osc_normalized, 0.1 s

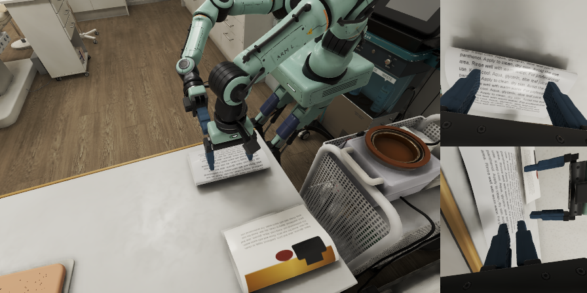R 443 279 849, 0 93 -36, 0 36 93, 14. L 421 413 851, -1 0 -100, 100 -4 -1, 94. Camera 553 759 1308, -20 -64 -74, -95 33 -3

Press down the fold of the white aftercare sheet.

[0.006, 0.031, -0.011, 0.000, 0.000, 0.000, 0.71, 0.000, 0.022, -0.052, 0.000, 0.000, 0.000, -1.00]
